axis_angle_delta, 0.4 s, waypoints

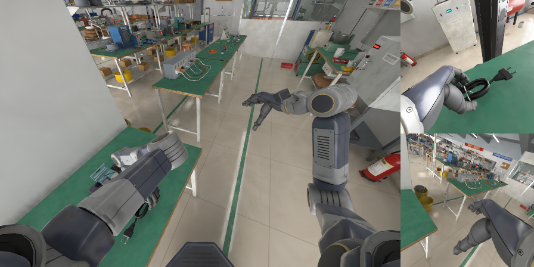R 536 -188 398, 20 38 -91, 95 15 27, 96, tips 15 -12 123, 21 106 124, 4 106 125, -13 107 122, -28 104 102. L 320 256 56, -33 11 -94, 38 92 -3, 51, tips 15 -13 124, 21 -80 126, 4 -79 125, -13 -78 122, -28 -77 109. Base. Camera 116 1 714, 71 1 -71, 1 -100 0

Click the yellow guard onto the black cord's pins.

right position: 0.0 0.0 0.0; rotation: -0.38 -0.92 -0.04 0.1
left position: 1.8 -0.6 2.4; rotation: 0.01 0.01 1.00 10.6; gripper: 3.6; thumb: 0.0 -1.8 -0.3; index: -0.1 1.0 -0.1; middle: 0.0 0.5 -0.1; ring: 0.0 0.3 -0.1; little: 0.0 0.1 0.0
base: 0.0 0.0 0.0
